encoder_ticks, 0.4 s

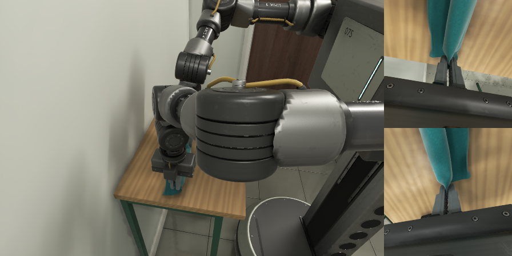R joints 97 2 -120 85 -61 9 92, 531 -53 47, 0 0 -100, 99 -15 0, 4. L joints 94 13 -115 84 -67 6 63, 559 127 47, 0 0 -100, -99 15 0, 6. Torso joints 702. Base. Camera 489 521 589, 4 -77 -63, -100 -5 0
3150,2073,687,3021,1351,2148,3099,4,3117,2191,744,3006,1291,2116,2768,6,702,0,0,2048

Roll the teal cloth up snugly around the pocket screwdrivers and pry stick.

3110,2074,693,3121,1355,2061,3186,5,3084,2230,736,3135,1310,2033,2847,6,704,0,0,2048
